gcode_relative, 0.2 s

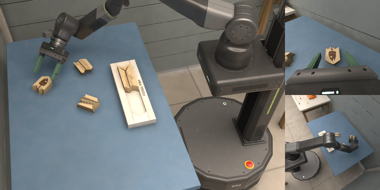R 827 -71 55, 50 66 -56, 80 -60 0, 76. Base. Camera 604 971 1112, -11 -63 -77, -99 17 1

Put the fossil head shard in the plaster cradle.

G91 G1 X7.2 Y10.4 Z-12.7 A0.0 B0.1 C-1.2 S76.2
